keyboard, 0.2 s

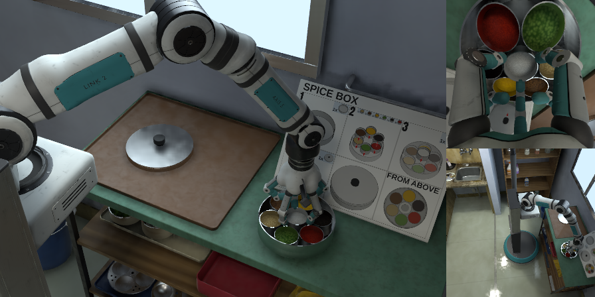R 182 1045 995, 0 100 0, -61 0 79, 43, tips 0 -51 146, 49 -15 147, 16 22 108, -7 9 148, -26 -8 108. Base. Camera 1101, 0 65 76, 100 0 0

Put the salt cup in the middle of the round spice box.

> x1 thumb 0 -4 2 index 5 -1 0 ring -2 5 2
